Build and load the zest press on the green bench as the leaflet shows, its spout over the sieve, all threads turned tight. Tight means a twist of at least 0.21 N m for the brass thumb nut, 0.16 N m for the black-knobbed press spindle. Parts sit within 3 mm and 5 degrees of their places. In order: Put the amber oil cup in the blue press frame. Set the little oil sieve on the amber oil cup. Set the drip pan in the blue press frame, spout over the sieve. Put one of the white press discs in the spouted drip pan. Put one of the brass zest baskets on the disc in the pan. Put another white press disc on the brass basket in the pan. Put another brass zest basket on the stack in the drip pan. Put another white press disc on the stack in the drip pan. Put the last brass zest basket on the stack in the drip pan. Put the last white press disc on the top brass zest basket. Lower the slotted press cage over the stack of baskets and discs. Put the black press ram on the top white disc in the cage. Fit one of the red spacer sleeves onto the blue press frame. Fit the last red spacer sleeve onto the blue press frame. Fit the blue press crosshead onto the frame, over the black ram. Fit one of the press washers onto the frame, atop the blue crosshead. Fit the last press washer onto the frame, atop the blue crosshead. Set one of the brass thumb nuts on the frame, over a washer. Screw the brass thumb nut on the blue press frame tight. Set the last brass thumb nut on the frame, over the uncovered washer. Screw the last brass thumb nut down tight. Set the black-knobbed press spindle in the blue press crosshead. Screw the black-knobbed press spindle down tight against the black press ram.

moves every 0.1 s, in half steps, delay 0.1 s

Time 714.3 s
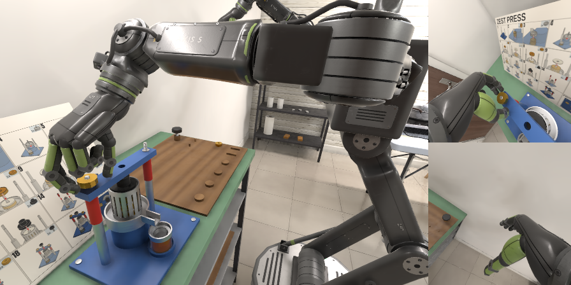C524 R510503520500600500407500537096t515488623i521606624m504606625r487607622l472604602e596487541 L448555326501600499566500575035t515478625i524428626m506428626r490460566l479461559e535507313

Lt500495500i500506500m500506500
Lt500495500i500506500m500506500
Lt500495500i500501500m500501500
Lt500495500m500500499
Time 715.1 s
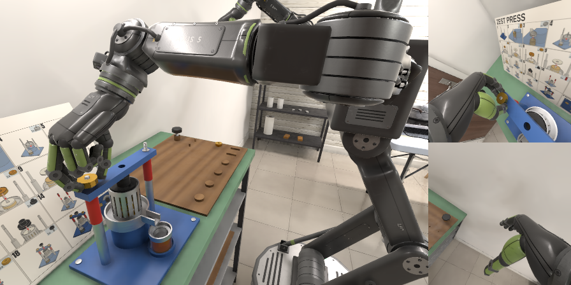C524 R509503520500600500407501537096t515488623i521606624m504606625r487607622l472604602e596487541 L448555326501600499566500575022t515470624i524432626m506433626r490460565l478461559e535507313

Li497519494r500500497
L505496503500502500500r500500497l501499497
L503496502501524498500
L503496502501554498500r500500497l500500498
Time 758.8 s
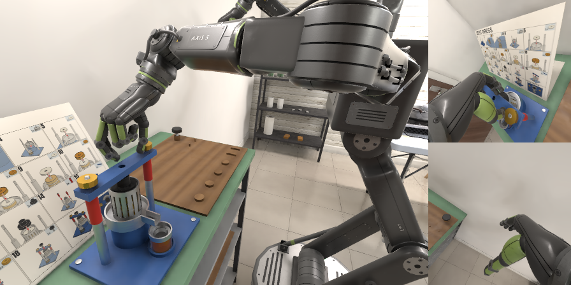C524 R510503519500600500407500536096t515488623i521606624m504606625r487607622l472604602e596487541 L453555353501600500578500563031t510474623i524428625m507428625r490460566l479461560e531504318

L498498538t509505502
L512500535t508510502e488488516
L523500528t505512502
L529498515t500511501
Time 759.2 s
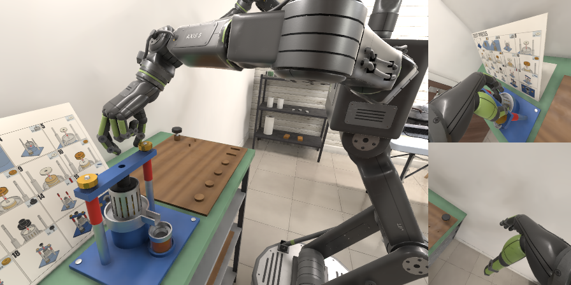C524 R509503521501600500407501537096t515488623i521606624m504606625r487607622l472604602e596487541 L453555360500600500578500562036t520478625i524428625m507428625r490460566l479461560e528502321

L531498502t497502500
L529498494t496498499
L527498490
L523498493t498497500
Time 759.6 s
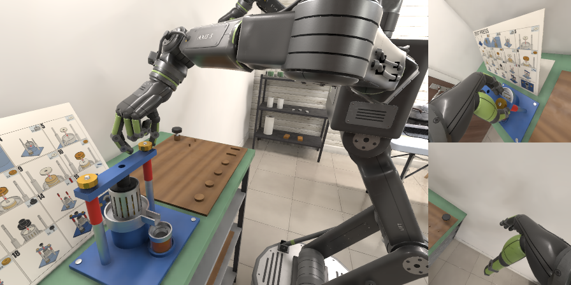C524 R510503520500600500407500537096t515488623i521606624m504606625r487607622l472604602e596487541 L459556359500600500578500562038t517481624i524428625m507428625r490460566l479461560e531503318

L517496499t497497500
L513498505
L509500508t499500500
L506500506
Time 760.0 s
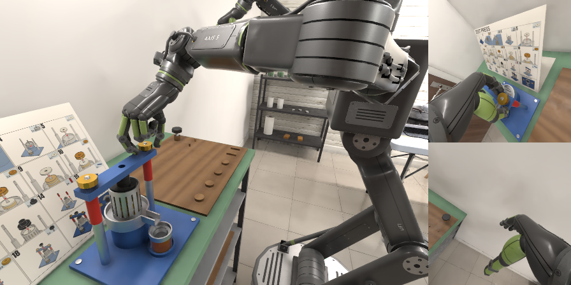C524 R510503520500600500407501537096t515488623i521606624m504606625r487607622l472604602e596487541 L462556359500600500578500563035t515478624i524428625m507428625r490460566l479461560e532503317

hold
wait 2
Lt500495500i500504500m500504500
hold
Li500504500m500504500
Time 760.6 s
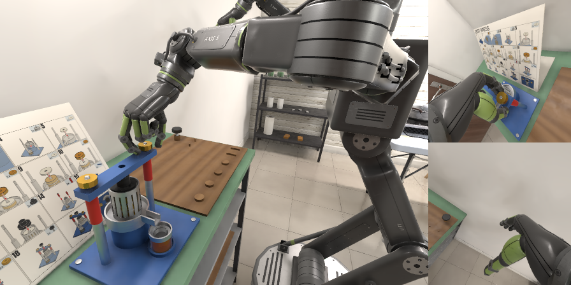C524 R510503520500600500407501537096t515488623i521606624m504606625r487607622l472604602e596487541 L462556360500600500578500562031t515476624i524430625m507429625r490460566l479461560e532503317

Lt500496500i500499500m500504500
Lt500496500i500499500m500504500
Lt500496500m500504500
Lt500496500m500502500
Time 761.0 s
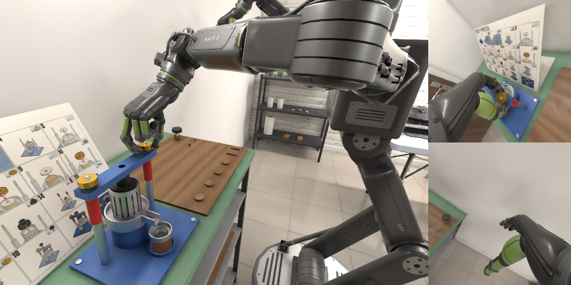C524 R510503520500600500407501537096t515488623i521606624m504606625r487607622l472604602e596487541 L462556360500600500578500562025t515472624i524430625m507434625r490460566l479461560e532503317

Lt501496499i500502500
Lt501488497i499506499m499506498r500499498l500499498
Lt502482494i499509498m499510496r500500497l501500497
Lt502479492i499510497m499511495l501500497
Lt503478491i499511497m500511495r500500497l501500497
L502496501500520500500t503477491i498512497m500512495r500500497
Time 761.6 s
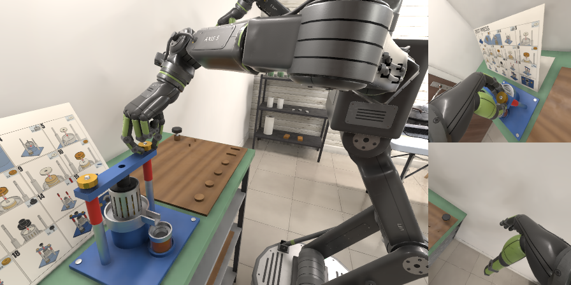C524 R510503520500600500407501537096t515488623i521606624m504606625r487607622l472604602e596487541 L462556360500600500578500562020t514468624i524432625m506435625r491460563l479461557e532503317

L503496499500554500500t503478492l500500498
L503496499502578501500r500500497l500500498
L503496499502584501500
L502496501500586500500t502474490i499514496m499513495r499500497l500499498
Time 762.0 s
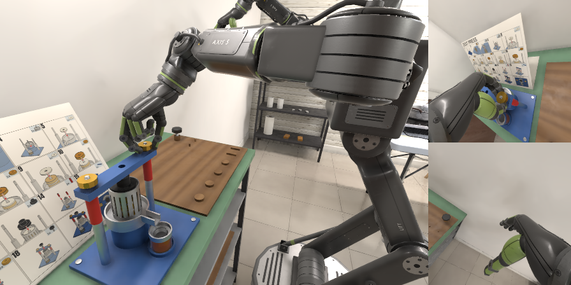C524 R509503520500600500407501536096t515488623i521606624m504606625r487607622l472604602e596487541 L462556359500600500595500532019t515468624i523432625m507436624r491460560l479461554e538507310

L503496502500586500500t502471488i499515495m499514494r499499498l500499498
L503496502503586499500t503468486i498517495m499516493
L503496502503582499500r500499499l500499499
L503496502502582501500t504469486r500499499e494494506
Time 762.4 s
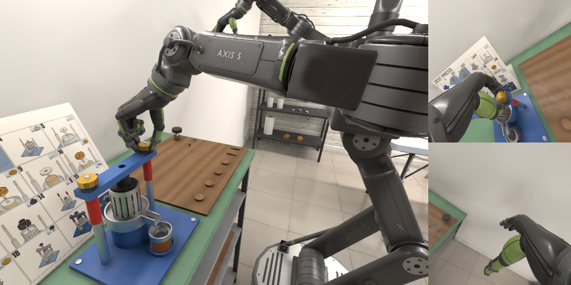C524 R509503520500600500407501537096t515488623i521606624m504606625r487607622l472604602e596487541 L461556359501600500595499469018t515468624i524432625m506436625r490460557l479460552e545512305

L503496502500582500500l500499499
L505496503500584500500
L504496505501586498500r500498499
L504496505501588498500
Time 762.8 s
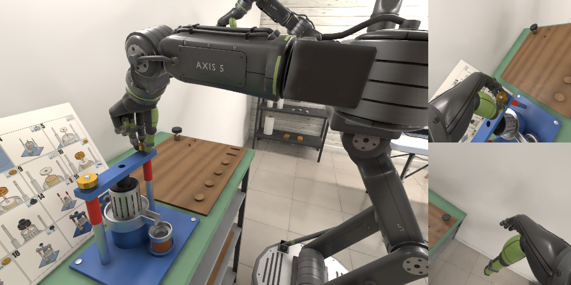C524 R509503520501600500407501537096t515488623i521606624m504606625r487607622l472604602e596487541 L461556359500600500554500416018t515467624i523432625m506436625r490459556l478458551e539510309

L507496504501588498500
L507496504500574500500e444490555
L509496505500540500500e465488535
L510494503e487494513
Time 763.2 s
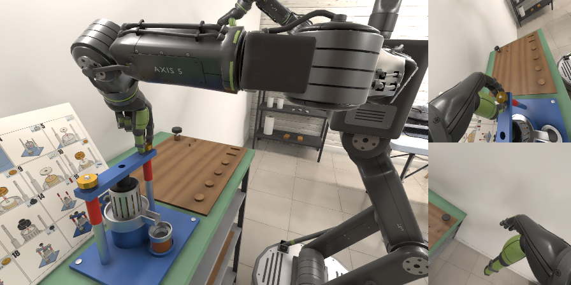C524 R509503520501600500407501537096t515488623i521606624m504606625r487607622l472604602e596487541 L460556359500600500504500400018t515468624i523432625m506436625r490457556l478458551e530508317

L511494502499502497500
hold
hold
hold
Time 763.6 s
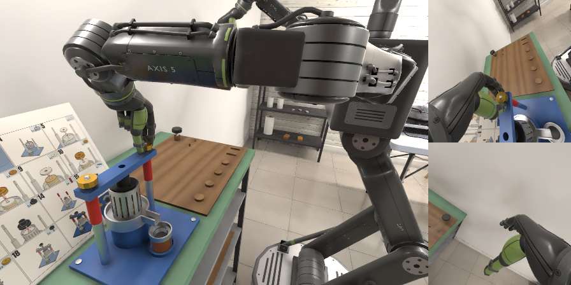C524 R509503520501600500407501537096t515488623i521606624m504606625r487607622l472604602e597487541 L460556359500600501499501400018t514468624i523432625m506436625r490457556l478458551e529508318

Lt502480493i499510497m500510496
Lt500497499i500502499m500502499
Lt500502500i500498500m500498500
L508496502t501503500i500496500m500496500
Lt501509500i500492500m500493500r500501501l500501501
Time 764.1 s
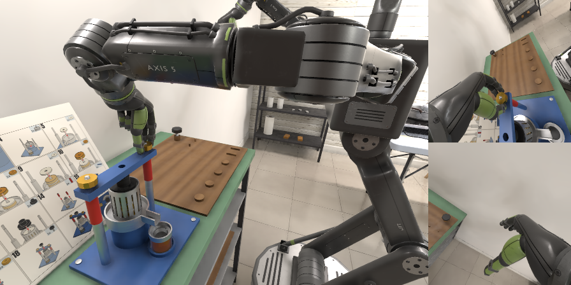C524 R509503520500600500407501537096t515488623i521606624m504606625r487607622l472604602e597487541 L460556359500600501498501400022t513470624i523432625m505435625r490457556l478458551e529508318

Lt502512500i500492500m501490500r500501502
Li500498500m501494500r500502506l501502505
Lt501504500r500501504
L503498499500488500500t501500500r500502504l500501503
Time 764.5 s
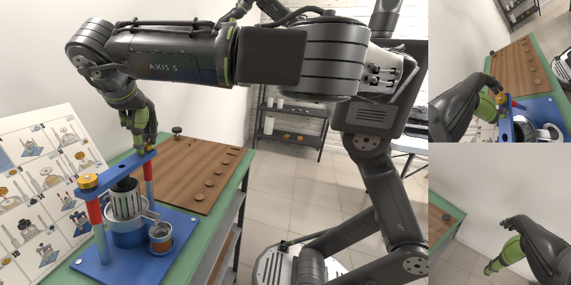C524 R510503520500600500407500537096t515488623i521606624m504606625r487607622l472604602e596487541 L461556359500600500498500400042t515481624i523424625m506425625r490459558l478460553e529508319

L505498499497454501500t500499500r500502503l500500502
L505496499497426501500r500501503
L507496500500416500500l500500502
L506496501502414501500r500500502
